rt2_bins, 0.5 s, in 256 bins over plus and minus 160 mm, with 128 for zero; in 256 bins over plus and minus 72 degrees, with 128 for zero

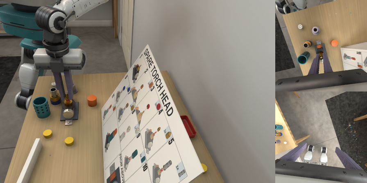R 439 -30 279, 0 0 -100, 0 -100 0, 128. L 438 458 80, 0 0 -100, -40 92 0, 15. Base. Camera 880 829 547, -75 -21 -63, -32 95 6

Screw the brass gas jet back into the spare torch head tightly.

0 128 128 128 128 128 128 0 128 128 128 128 128 93 204 128 128 128
